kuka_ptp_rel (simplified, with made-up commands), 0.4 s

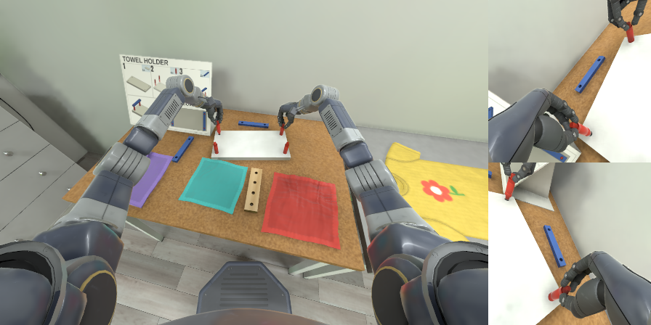R joints 22 68 -46 44 60 -62 -28, 721 -185 884, 8 3 -100, 83 55 8, 8, tips 15 33 124, 24 56 125, 6 55 123, -10 43 56, -22 42 50. L joints 15 75 -53 39 65 -64 -20, 721 127 903, 0 -3 -100, -83 56 -2, 2, tips 15 -38 124, 24 -58 126, 6 -51 124, -10 -41 65, -21 -39 59. Torso joints 519. Base. Head 0 52. Camera 110 0 1373, 62 0 -79, 0 -100 0

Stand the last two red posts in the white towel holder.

R: PTP_REL {A1 0.14, A2 2.85, A3 0.95, A4 1.22, A5 -0.01, A6 -3.43, A7 1.80}
R: GRIP(47.6)
R: SET_thumb({thumb_x -0.1, thumb_y -15.2, thumb_z 0.0})
R: SET_index({index_x -0.4, index_y 20.5, index_z -0.6})
R: SET_middle({middle_x 0.0, middle_y 21.5, middle_z 0.9})
R: SET_ring({ring_x -0.3, ring_y -1.9, ring_z 6.9})
R: SET_little({little_x 1.0, little_y -2.2, little_z 6.4})
L: PTP_REL {A1 0.15, A2 -0.09, A3 -0.07, A4 0.55, A5 -0.15, A6 -0.11, A7 0.37}
L: GRIP(0.7)
